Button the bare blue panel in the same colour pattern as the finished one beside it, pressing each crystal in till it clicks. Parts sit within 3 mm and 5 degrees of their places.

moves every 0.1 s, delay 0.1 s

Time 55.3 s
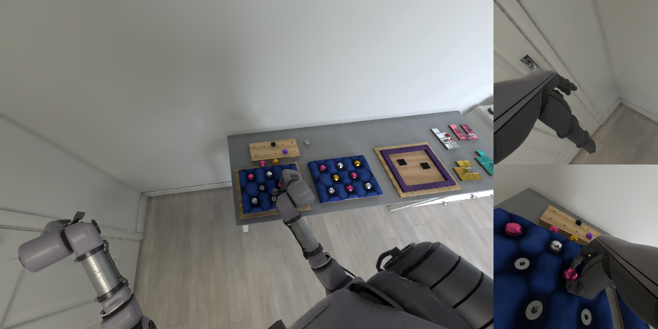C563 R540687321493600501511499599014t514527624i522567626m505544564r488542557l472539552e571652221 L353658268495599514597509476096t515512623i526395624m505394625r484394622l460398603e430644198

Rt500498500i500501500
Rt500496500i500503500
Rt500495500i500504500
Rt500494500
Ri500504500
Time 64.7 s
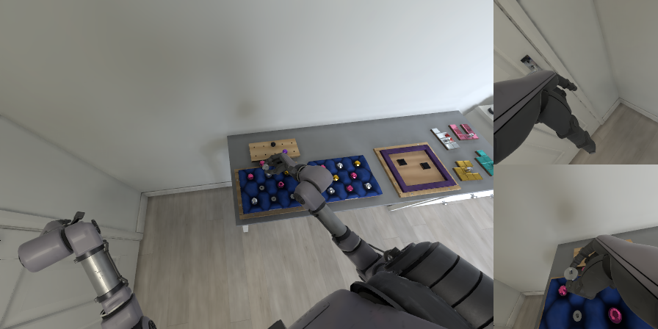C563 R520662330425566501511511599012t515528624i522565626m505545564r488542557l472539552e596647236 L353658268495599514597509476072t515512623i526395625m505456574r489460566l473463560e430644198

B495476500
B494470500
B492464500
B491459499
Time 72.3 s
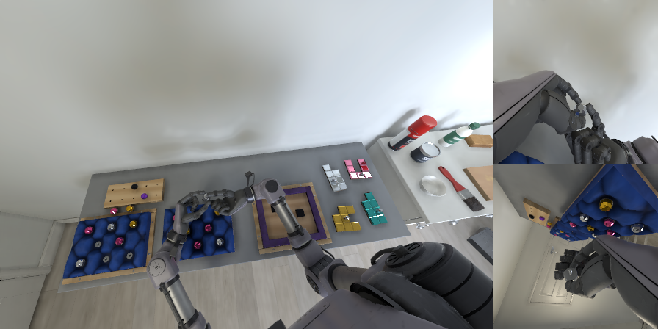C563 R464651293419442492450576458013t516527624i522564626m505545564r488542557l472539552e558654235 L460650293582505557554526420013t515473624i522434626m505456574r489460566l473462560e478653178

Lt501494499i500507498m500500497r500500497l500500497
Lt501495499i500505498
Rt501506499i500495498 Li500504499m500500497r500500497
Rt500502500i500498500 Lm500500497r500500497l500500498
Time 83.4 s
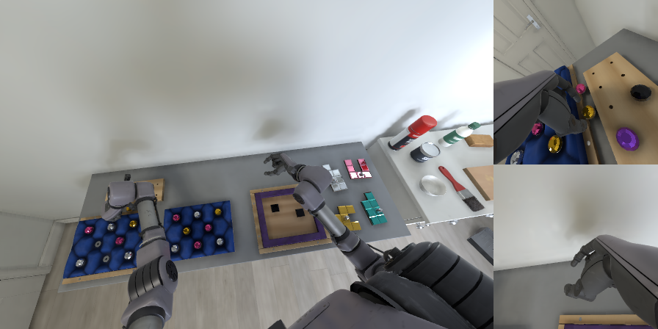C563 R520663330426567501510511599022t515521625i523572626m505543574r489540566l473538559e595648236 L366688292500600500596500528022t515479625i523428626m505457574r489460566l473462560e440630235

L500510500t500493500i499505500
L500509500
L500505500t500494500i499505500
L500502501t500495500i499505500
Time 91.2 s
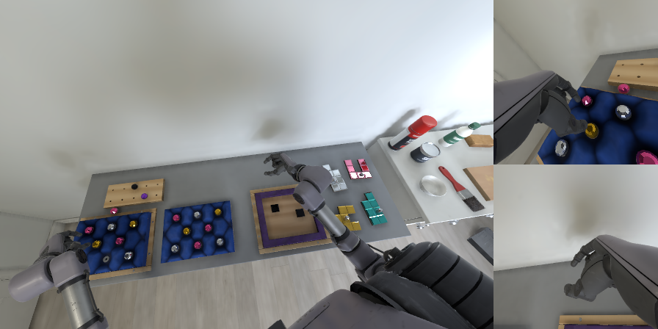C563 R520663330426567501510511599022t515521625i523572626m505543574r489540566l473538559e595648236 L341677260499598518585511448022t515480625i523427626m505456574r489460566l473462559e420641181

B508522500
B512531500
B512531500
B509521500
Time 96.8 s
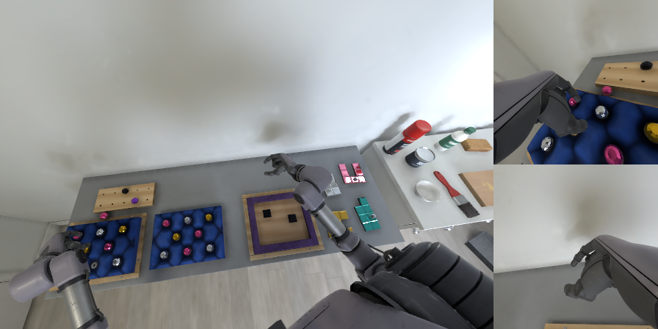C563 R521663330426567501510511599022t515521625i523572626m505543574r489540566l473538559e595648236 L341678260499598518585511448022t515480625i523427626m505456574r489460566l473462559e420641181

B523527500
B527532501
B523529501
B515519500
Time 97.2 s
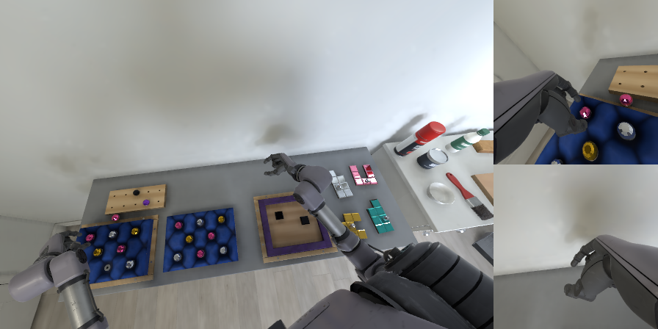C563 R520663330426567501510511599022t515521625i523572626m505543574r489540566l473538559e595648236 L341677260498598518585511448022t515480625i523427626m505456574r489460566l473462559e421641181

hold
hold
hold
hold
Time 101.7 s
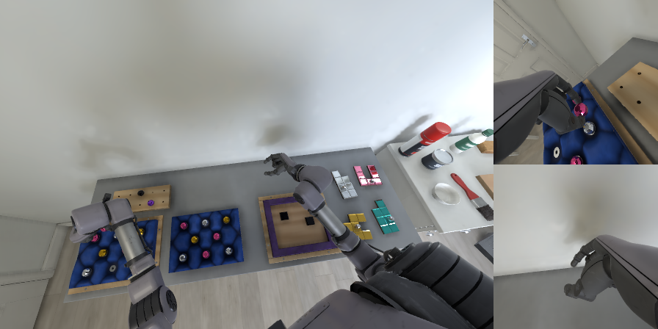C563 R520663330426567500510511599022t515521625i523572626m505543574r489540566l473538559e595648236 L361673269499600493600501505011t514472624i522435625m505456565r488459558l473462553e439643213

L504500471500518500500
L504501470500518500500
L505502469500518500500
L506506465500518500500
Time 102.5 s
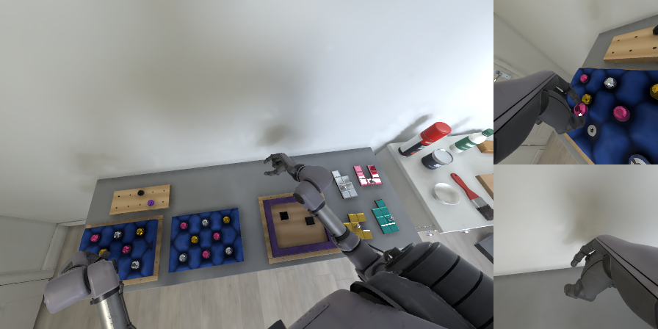C563 R520663330426567500510511599022t515521625i523572626m505543574r489540566l473538559e595647236 L366677240495600494588501453011t514472624i522435625m505455564r488458557l472461552e436647164

L501504493
L499501497500500499500
hold
L500500500
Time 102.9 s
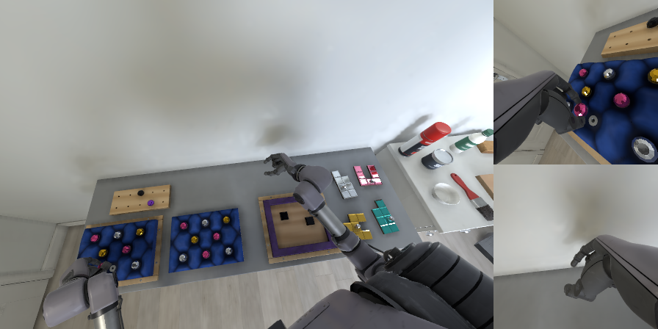C563 R520663330426567500510511599022t515521625i523572626m505543574r489540566l473538559e595648236 L366679237496600494587501451011t514472624i522435625m505455564r488458557l472461552e435645161

hold
hold
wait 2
L505507497501500502500
L509514494501500504500
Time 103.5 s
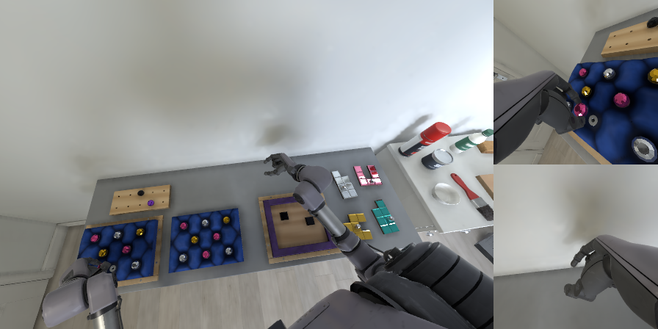C563 R520663330426567501510511599022t515521625i523572626m505543574r489540566l473538559e595648236 L366679237495600495587501451011t514472624i522435625m505455564r488458557l472461552e435645161

L508516494
L503513498
L499509500501500500500
L499507500
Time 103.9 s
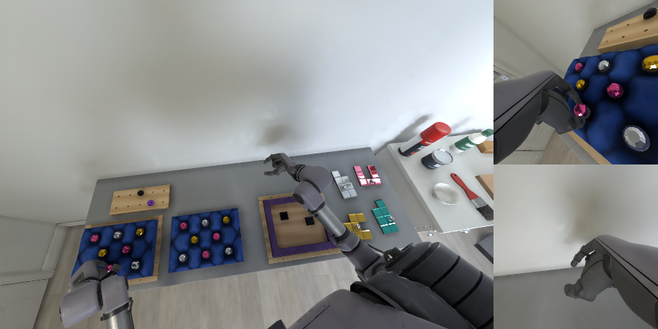C563 R520663330426567501510511599022t515521625i523572626m505543574r489540566l473538559e595648236 L369686235492600496587505451011t514472624i522435625m505455564r488458557l472461552e441647158

hold
L500501501
hold
L500500500
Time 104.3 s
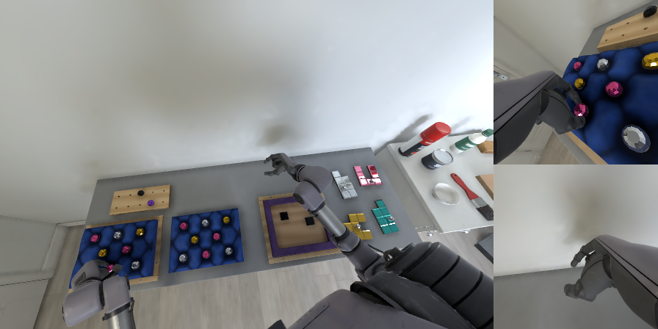C563 R520663330426567501510511599022t515521625i523572626m505543574r489540566l473538559e595648236 L369687235493600496587505451011t514472624i522435625m505455564r488458557l472461552e441647159

Lt502495499i500505499
Lt501498500i500502500
Lt500501500i500499500
hold
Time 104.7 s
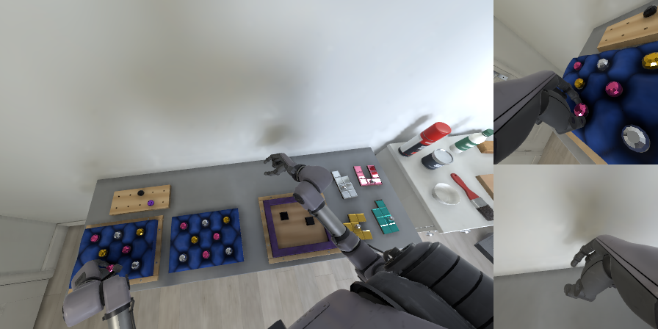C563 R520663330426567501510511599022t515521625i523572626m505543574r489540566l473538559e595648236 L369687235493600496587505451013t515472624i522434626m505455564r488458557l472461552e441647159

Lt500501500
Lt500501500i500499500
Lt500503500i500497500
hold
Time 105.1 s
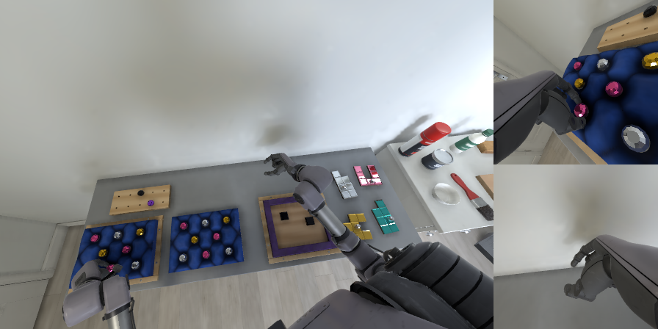C563 R520663330426567501510511599022t515521625i523572626m505543574r489540566l473538559e595648236 L369687235493600496587505451015t514474624i522433626m505455564r488458557l472461552e441647159

Li500499500
Lt500502500i500499500
L500499500t500503500
L499491500503500499500t500506500i500495500m500501504r500501503l500501503
L497484501506501498500t501506500m500501507r500501505l500501505
L491486503509501498500t501503500i500497500m500501507r500501506
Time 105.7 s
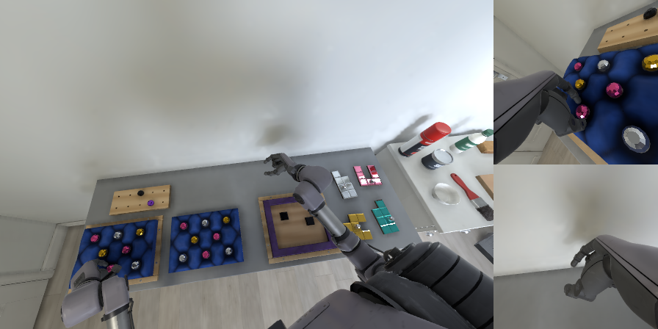C563 R520663330426567501510511599022t515521625i523572626m505543574r489540566l473538559e595648236 L369685235493600498587505451020t514478624i523430626m505455565r488459558l473461553e440646157

L488492506511501497500t501500500m500500505r500501505l500501504
L489498506511501496500m500500503r500500504
L492501504510500497500m500500502l500500502
L497504501506500499500r500500501l500500501
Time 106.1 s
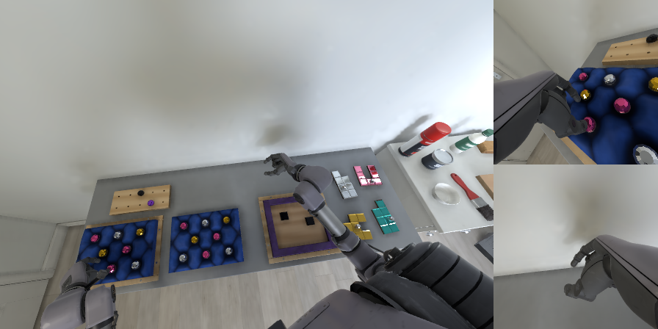C563 R520663330426567500510511599022t515521625i523572626m505543574r489540566l473538559e595648236 L364681238498599513587508451023t515480624i523427626m505456573r489460565l473462558e432641151

L500507500m500500501l500500501
L500508500
L500508501
L501508499
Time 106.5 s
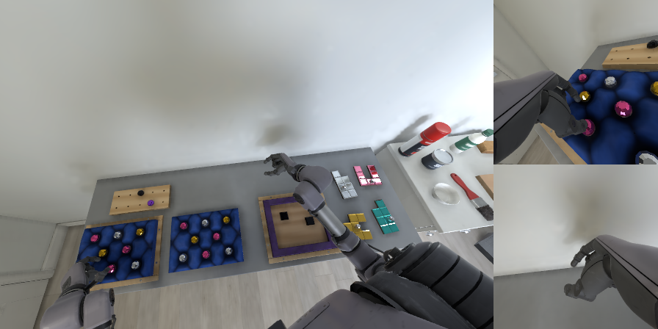C563 R520663330426567501510511599022t515521625i523572626m505543574r489540566l473538559e595648236 L363683239498598518587510451022t515479624i523427626m505457574r489460566l473462559e432641150

hold
hold
hold
L501495499t499501501
L503483499t499503501i500499500
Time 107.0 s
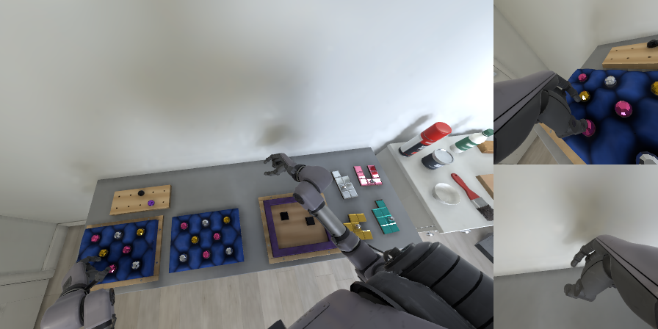C563 R520663330426567501510511599022t515521625i523572626m505543574r489540566l473538559e595648236 L363683239499598518587510451022t516479624i523427626m505456574r489460566l473462559e432640150

L508471501
L516468502i500498500
L528469503t500504500i500496500
L538471503t500501500i500499500
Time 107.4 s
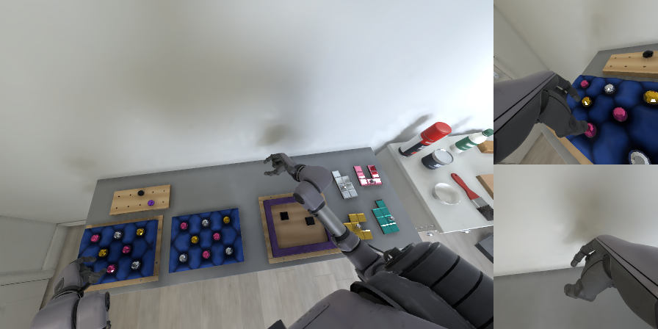C563 R520663330426567500510511599022t515521625i523572626m505543574r489540566l473538559e595648236 L367673239498598518587510451025t515482625i523426626m505456574r489460566l473462559e429637146

L542472503t500503500i500497500
L541473503t500501500i500499500
L533478503t500504500i500496500
L525483503t500506500i500494500
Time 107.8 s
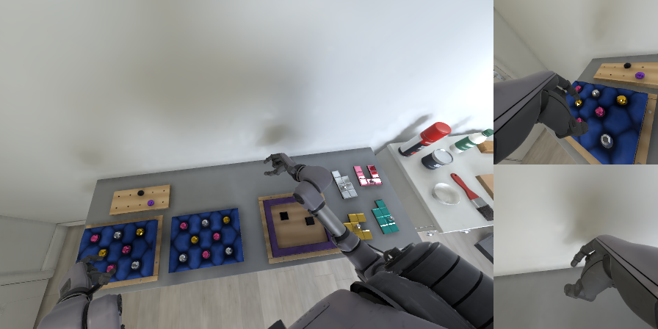C563 R520663330426567501510511599022t515521625i523572626m505543574r489540566l473538559e595648236 L384660240498598518587511451029t515484625i523423626m505456574r489460566l473462559e439643148

L513491502
hold
hold
Li500499500
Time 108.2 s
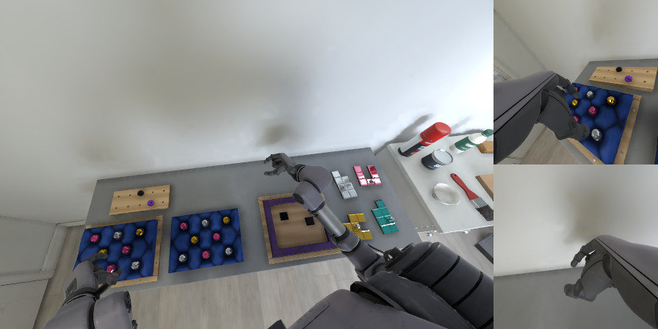C563 R520663330426567501510511599022t515521625i523572626m505543574r489540566l473538559e595648236 L391656241498598518587510451038t515490625i524417626m505456574r489460566l473462559e446647154

hold
hold
hold
hold
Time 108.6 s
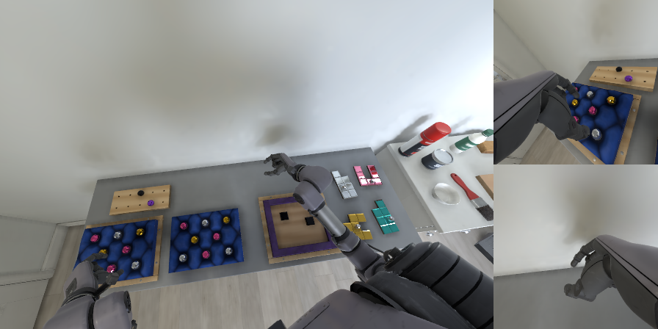C563 R520663330426567501510511599022t515521625i523572626m505543574r489540566l473538559e595648236 L391656241498598518587510451039t515490625i524417626m505456574r489460566l473462559e446647154

hold
hold
hold
hold
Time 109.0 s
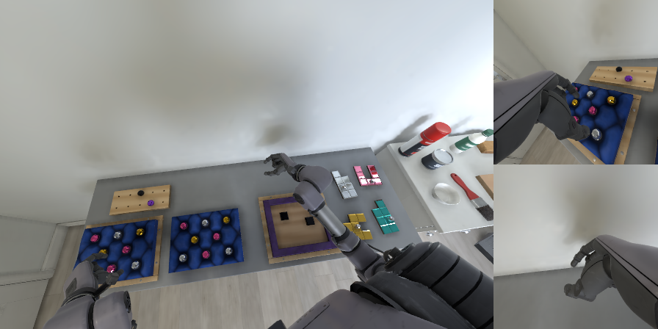C563 R520663330426567501510511599022t515521625i523572626m505543574r489540566l473538559e595648236 L391656241499598518587510451039t515491625i524417626m505456574r489460566l473462559e446647154

done
